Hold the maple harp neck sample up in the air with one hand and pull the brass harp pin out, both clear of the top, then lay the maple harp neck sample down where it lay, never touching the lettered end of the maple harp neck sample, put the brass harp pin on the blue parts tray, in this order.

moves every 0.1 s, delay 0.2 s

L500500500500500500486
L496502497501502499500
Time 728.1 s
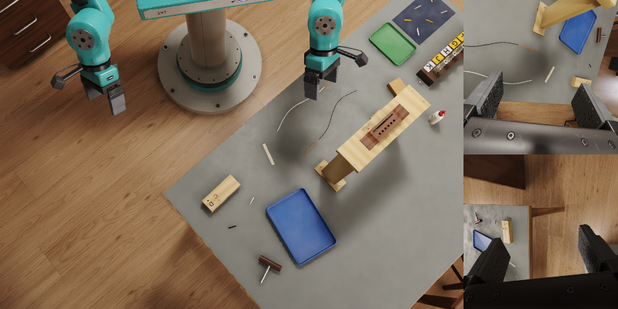C576 R419764350502583444426539555094 L562776366510581442438459433094

L490505491501505498500
L484507485502509497500
L481508482503511497500
L478510481503513497500
L477510479502514497500
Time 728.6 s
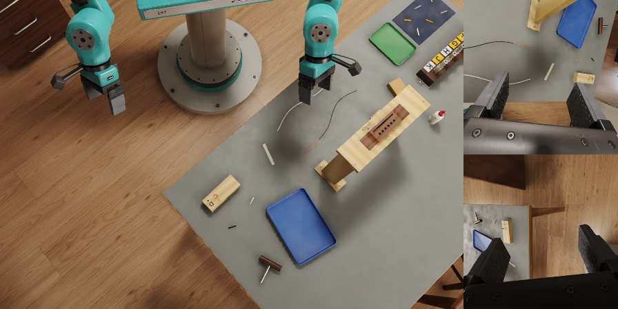C576 R419764350502583444426539555094 L556778360506583444429464439080

L477510479502515498500
L478510480501516498500
L477510480501516499500
L476509480500516499500
L476509479499517499500
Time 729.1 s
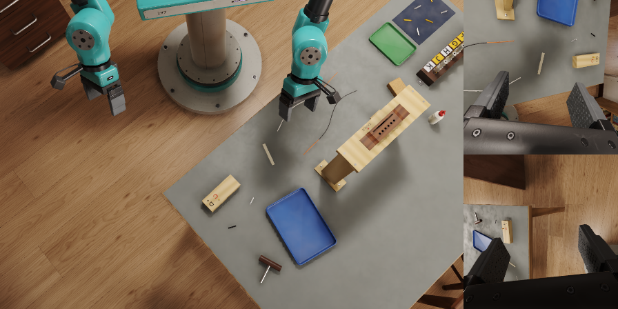C576 R419764350502583444426539555094 L543784349494585447413469461080

L477510479498518500500
L477509479497518501500
L478509479496517501500
L477508479495518501500
L477508479493518501500
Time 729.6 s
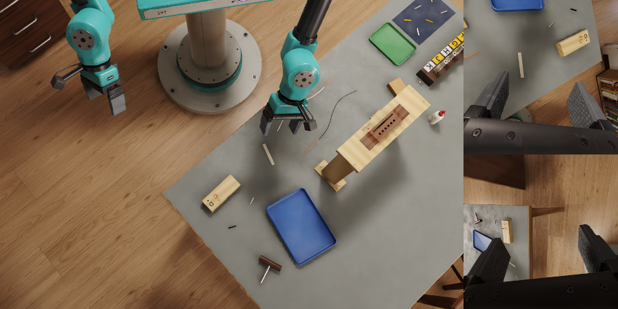C576 R419764350502583444426539555094 L530790338476582449405468493080

L478508479492517501500
L477508478491516501500
L477508479490515501500
L478509479489515500500
L478509478488514500500
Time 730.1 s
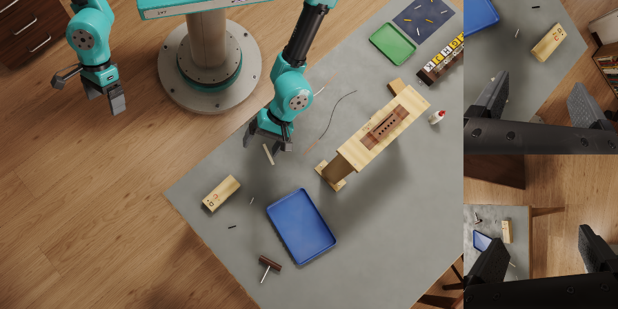C576 R419764350502583444426539555094 L519794327460576448408468524080

L477509479488513500500
L478510480488512499500
L479512480488511498500
L481514481488510498500
L481516482487509498500
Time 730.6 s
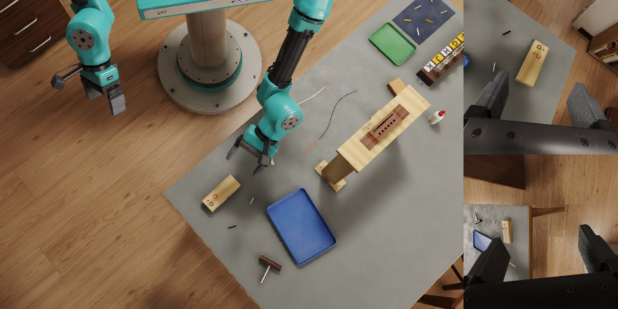C576 R419764350502583444426539555094 L507800316447564445418477553080

L483517483487508498500
L483520485488507497500
L487518488490506496500
L490516490492504496500
L494510493495502498500
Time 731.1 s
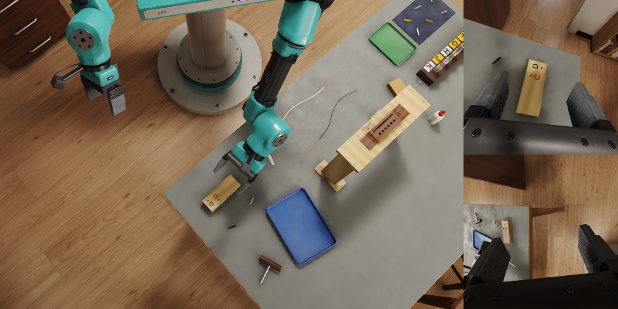C576 R419764350502583444426539555094 L496810307440554441428496569080

hold
hold
hold
L500502500500500500492
L501510500
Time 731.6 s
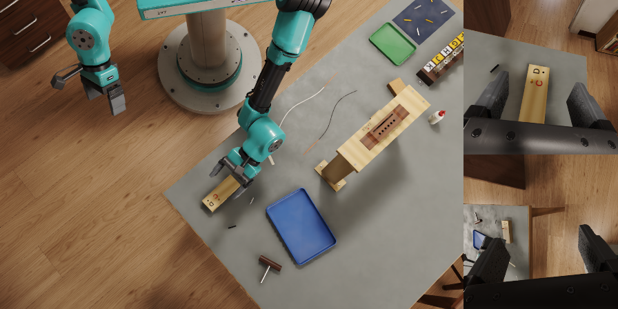C576 R419764350502583444426539555094 L495813305440552439429501571080

L502519501501501500500
L501525500
L500528499500501500500
L498525499500501500500
L498522498501501500492
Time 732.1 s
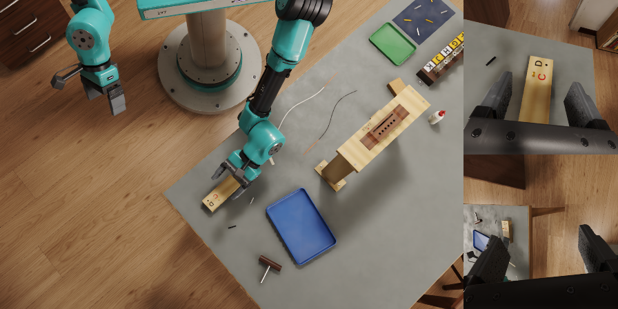C576 R419764350502583444426539555094 L495821305439553441430500572072

L498515498
L499512499
L500505499
L500502500
hold
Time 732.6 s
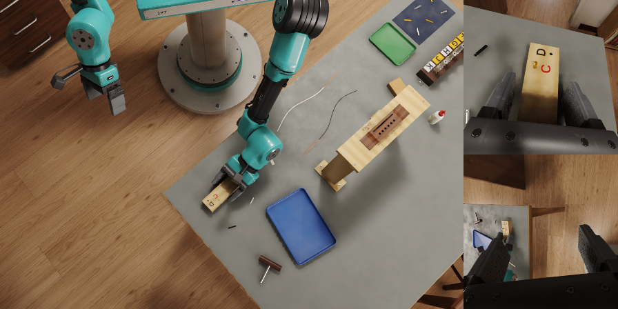C576 R419764350502583444426539555094 L494830304439553442431500572064

L500500500500500500460
L500500500500500500460
L500500500500500500460
L500500500500500500460
L500500500500500500460
L500500500500500500490
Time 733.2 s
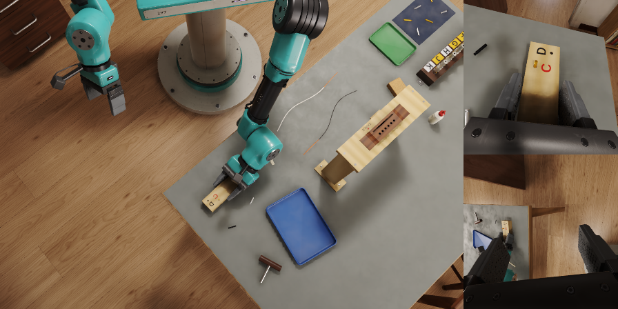C576 R419764350502583444426539555094 L494830304439553442431500572045

L500500500500500500490
L500500500500500500490
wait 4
R507502494499495501460 L500494500
R514504488499490502460 L500487500
R518506484499486502460 L500479500
R521506482498483502465 L500474500
R523507481497482502500 L500469500
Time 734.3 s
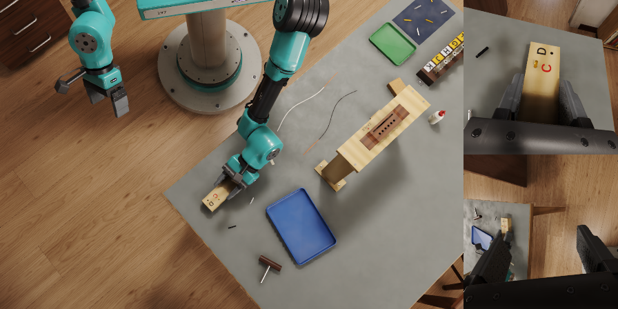C576 R423765347506582444420538547080 L494827304439553442431500572045

R523506481497483502500 L500468500
R522506481496482502500 L499469500
R523506480496482502500 L500473500
R522507480496482502500 L500479500
R522506481496482502500 L500486500
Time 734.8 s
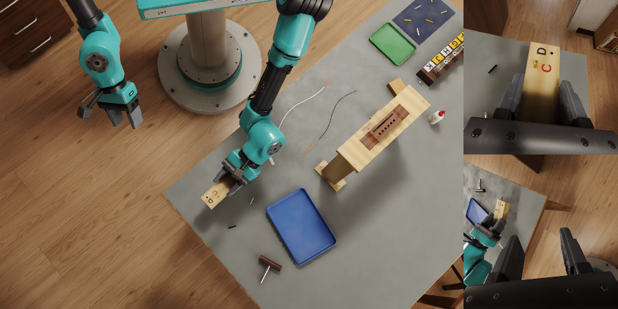C576 R435769336522580444408536515050 L494811304439553442431500572045

R521506481496482502500 L500492500
R523506481495482502500
R523506481495482502500 L500500500
R522505481495483502500
R522505481494483501500
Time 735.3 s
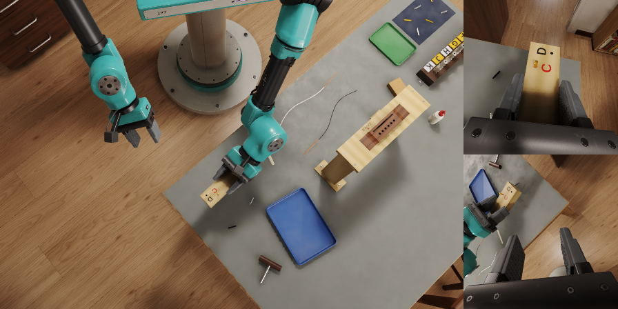C576 R448772326537577448407531481050 L494805304439553442431500572045

R522505481494483501500
R522505481494483501500
R522507481494482501500
R523507481494482501500
R523506481493483501500
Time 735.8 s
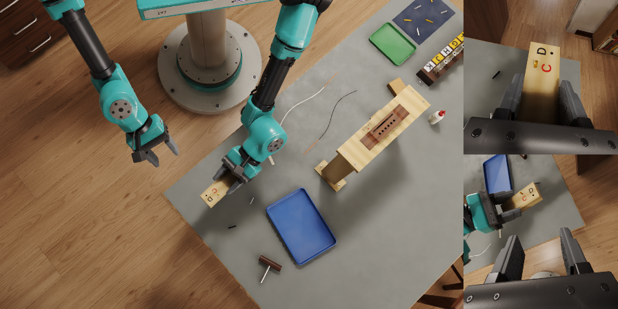C576 R460776316550573454418525449050 L494805304439553442431500572045

R522506482493484501500
R523507482493483501500
R524508482494483501500
R523508484494484500500 L500500500
R523510486494483500500
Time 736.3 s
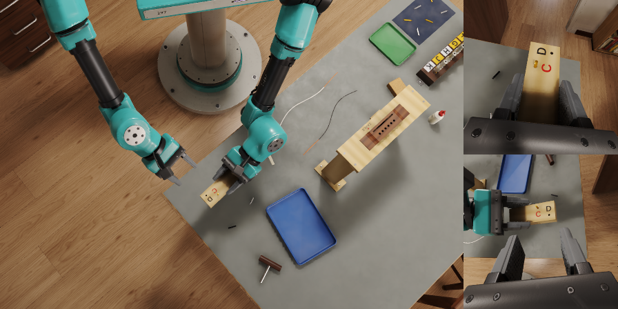C576 R473780306562570464439515422050 L494805304439553442431500572045

R523511488494483501500
R522513491494483501500
R520513494494484501500
R517512495495487501500
R514509497496490501500
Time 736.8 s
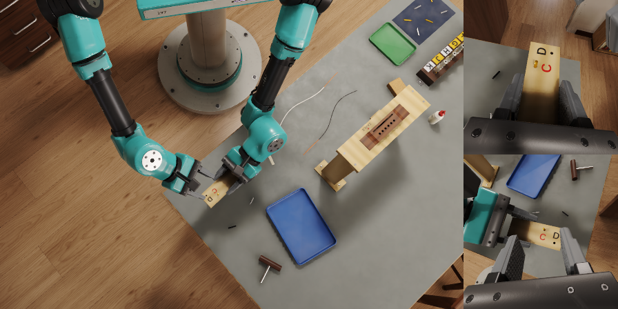C576 R485786299570568478466504406050 L494806304439553442431500572045

R507505499
hold
R500500500500500500500
R500500500
R501502500500500500470
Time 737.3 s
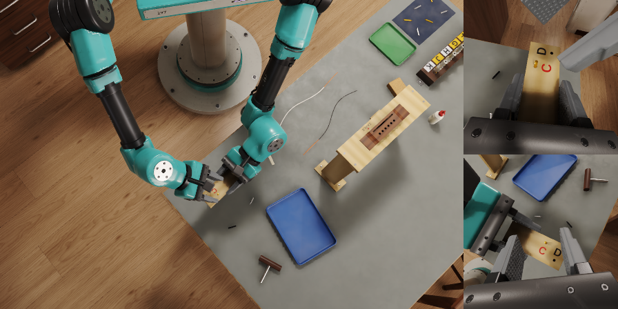C576 R490789298571568484478500402050 L494806304439553442431500572045

R505508498
R509515496
R509517496501500501500
R506516498
R504512499500500501500
R502509500
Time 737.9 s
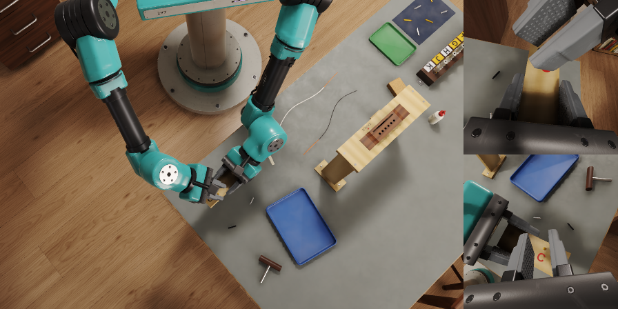C576 R493795297571569484478500402020 L494806304439553442431500572045

R501504500
hold
hold
R500500500500500500480
hold
hold
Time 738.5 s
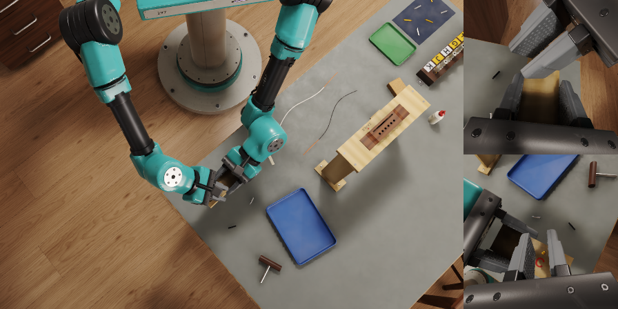C576 R494798297570569484478500402020 L494806304439553442431500572045

hold
R500500500
hold
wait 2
R500488500499500502500
R501477501498500503500
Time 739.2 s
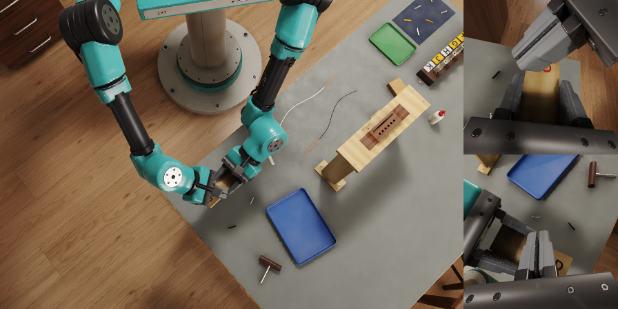C576 R494798297570569484478500402003 L494806304439553442431500572045

R501479501
hold
R500499500
hold
R500500500
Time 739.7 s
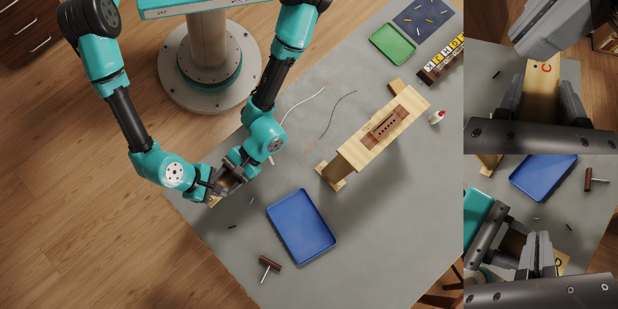C576 R494792297569571483478498402003 L494806304439553442431500572045

hold
L500506500
L500517500
L500529500
L501536500
L500538500
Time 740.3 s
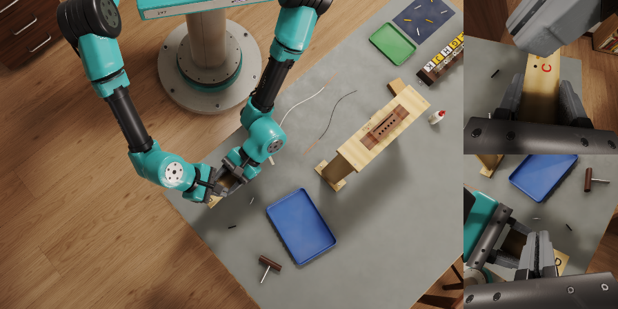C576 R494792297569571483478498402003 L494810304439553442431500572045

L500534500
L500527500
L500519500
L500513500
L501506500
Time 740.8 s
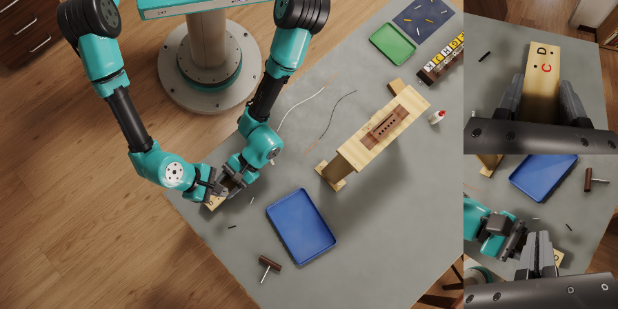C576 R494792297569571483478498402003 L494828304439553442431500572045

L500503500500500500523
L500501500
hold
hold
hold
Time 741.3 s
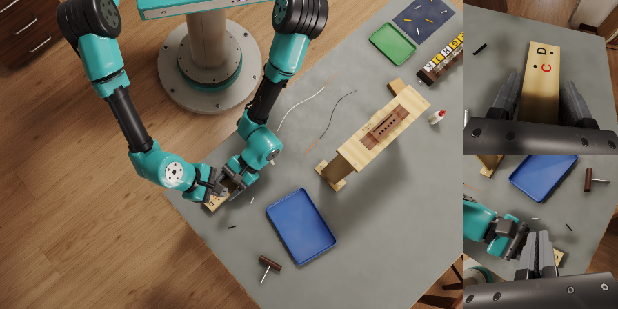C576 R494792297569571483478498402003 L494831304439553442431500572063

hold
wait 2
L506488506
L513475513
L521466519501499501500
R502500499 L525465523502498501500
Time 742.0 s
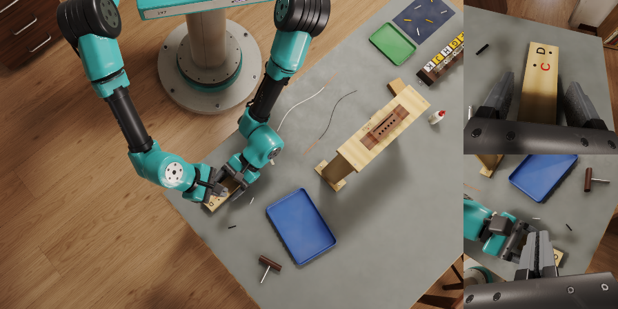C576 R494792297569571483478498402003 L497825307439553441431500572068

R511504497499502499500 L529466527504496502500
R522508495499504497500 L530471530506494503500
R532512493499505496500 L533472531507494504500
R538514491498507495500 L532473531507494504500
R544516491498508495500 L533473531506493503500
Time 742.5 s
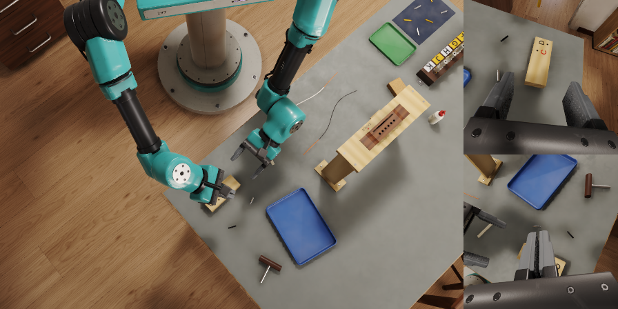C576 R502795295570568479474498404003 L513808322441555441425491566068

R544517490499508495500 L531475529505493503500
R545518490499507495500 L527478525505493503500
R546518490499508495500 L521483520504495502500
R545520490499508495500 L511491511502497501500
R543523490499508496500 L504497503
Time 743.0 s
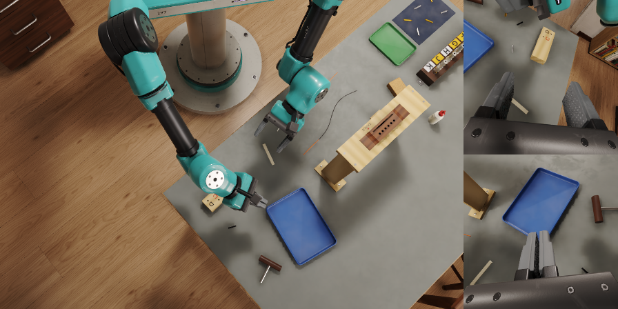C576 R524803290573561469462499408003 L527796335446557439419482555068

R536527491499506496500
R531530493499504497500
R522531494499503498500
R514525496498502498500
R509519498
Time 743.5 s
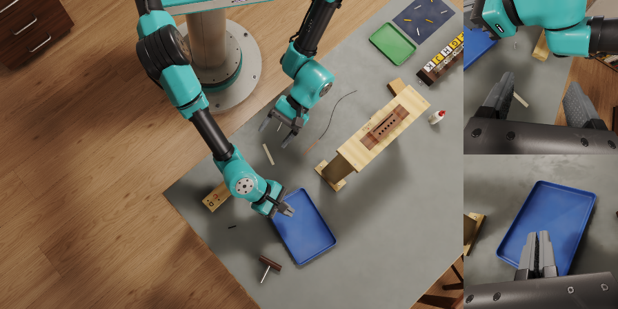C576 R545819285573556460452501412003 L529795337446558438418481554068

R506513499
R502508499
hold
hold
hold
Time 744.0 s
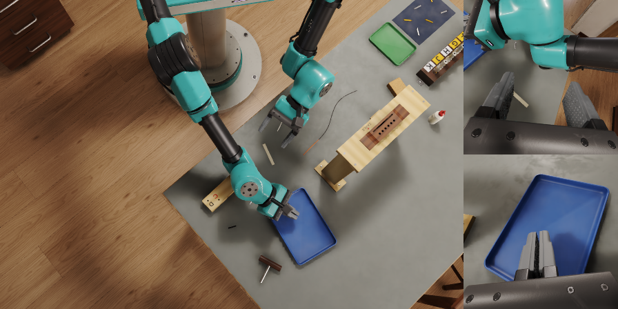C576 R547825284573554459451500413003 L529795337446558438418481554068

R500500500500500500519
hold
hold
hold
hold
hold
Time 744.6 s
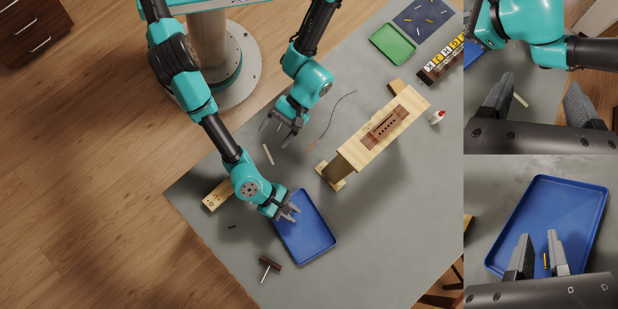C576 R547825284573554459451500413022 L529795337446558438418481554068

R498494501500500500528
R494484503
R489474506501499501500
R484470510502499502500
R479469512502499501500
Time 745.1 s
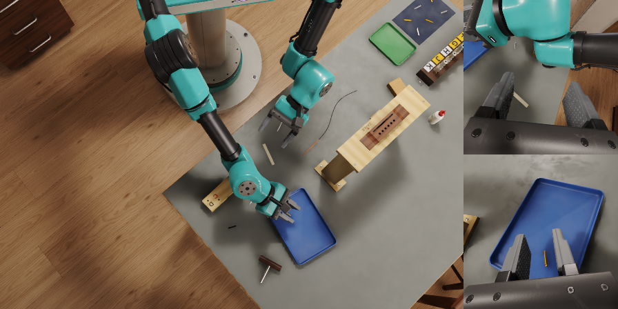C576 R545819286573555460452500413041 L529795337446558438418481554068

R476470514502498501500
R477475513
R482480511501499501500
R488487508
R494494503
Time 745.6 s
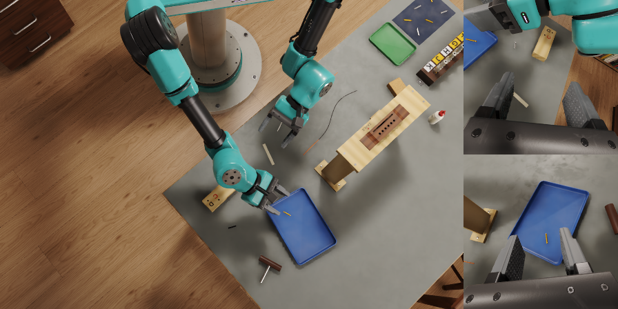C576 R534804292573557462453502412050 L529795337446558438418481554068

hold
hold
hold
hold
hold
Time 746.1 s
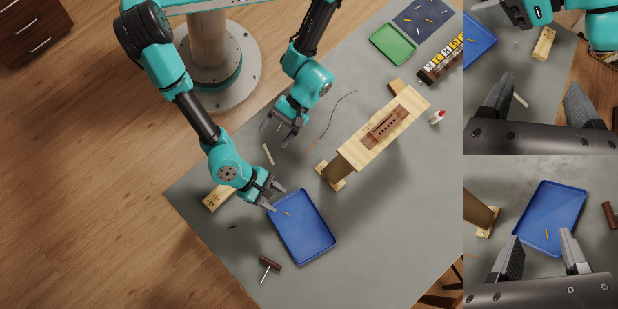C576 R532802293573558463453502412050 L529795337446558438418481554068

hold
hold
hold
hold
hold
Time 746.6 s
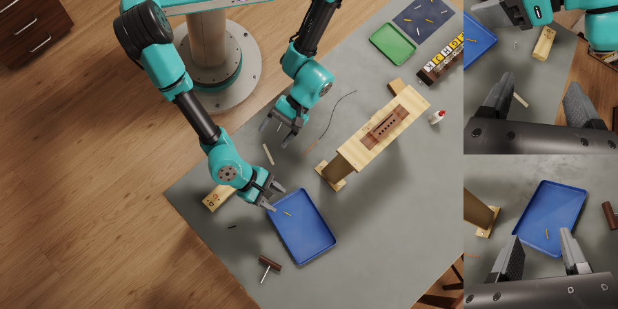C576 R532802293573558463453502412050 L529795337446558438418481554068

hold
hold
hold
hold
hold
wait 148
done
